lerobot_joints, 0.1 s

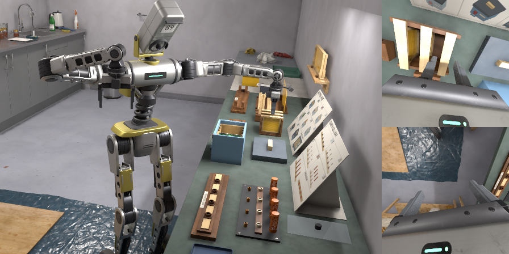R joints 128 71 -100 119 -66 107 -100, 330 -300 328, 0 0 -100, 49 87 0, 110. L joints 105 103 -105 65 -93 89 8, 222 710 144, 0 1 -100, 71 -70 0, 42. Torso joints 482. Base. Camera 1759 -954 810, -77 55 -34, 56 82 6
{"right_j1.pos": 128.3, "right_j2.pos": 71.3, "right_j3.pos": -99.7, "right_j4.pos": 118.8, "right_j5.pos": -65.8, "right_j6.pos": 107.3, "right_j7.pos": -100.4, "right_grip.pos": 100, "left_j1.pos": 105.3, "left_j2.pos": 102.8, "left_j3.pos": -104.5, "left_j4.pos": 64.6, "left_j5.pos": -93.4, "left_j6.pos": 88.7, "left_j7.pos": 7.7, "left_grip.pos": 38, "t1.pos": 482.3, "forward.pos": 0.0, "left.pos": 0.0, "turn_left.pos": 0.0}

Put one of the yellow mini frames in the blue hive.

{"right_j1.pos": 128.2, "right_j2.pos": 71.3, "right_j3.pos": -99.7, "right_j4.pos": 118.8, "right_j5.pos": -65.8, "right_j6.pos": 107.3, "right_j7.pos": -100.4, "right_grip.pos": 100, "left_j1.pos": 104.2, "left_j2.pos": 102.9, "left_j3.pos": -107.4, "left_j4.pos": 64.8, "left_j5.pos": -91.5, "left_j6.pos": 85.3, "left_j7.pos": 7.9, "left_grip.pos": 38, "t1.pos": 482.2, "forward.pos": 0.0, "left.pos": 0.0, "turn_left.pos": 0.0}
